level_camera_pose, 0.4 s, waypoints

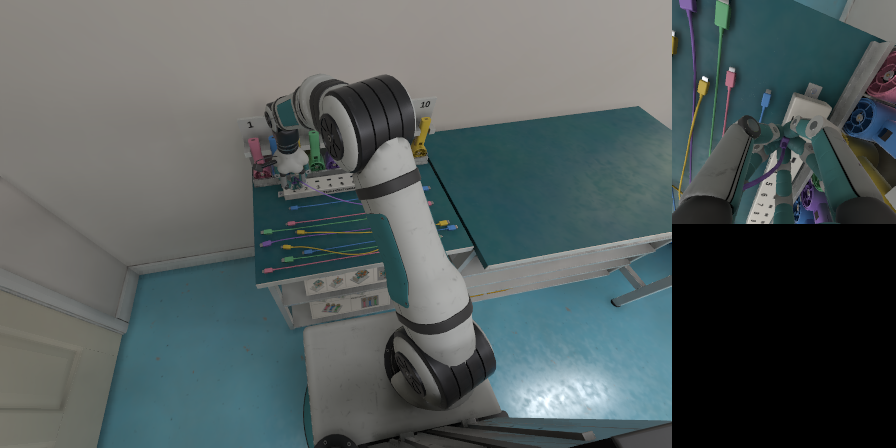R -133 674 614, 0 100 0, 42 0 91, 8, tips 0 -11 143, 12 -6 144, 6 9 143, -8 11 145, -9 -4 143. Base. Head -10 56. Camera 756, 0 83 56, 100 0 0
R467669404500600500542500591008t500500500i500500500m500500500r500500500l500500500 B500500500 E500500

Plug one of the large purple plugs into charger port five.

R488665413499600500542500591000t500514491i477509483m488483485r515479482l520508485 B500499500
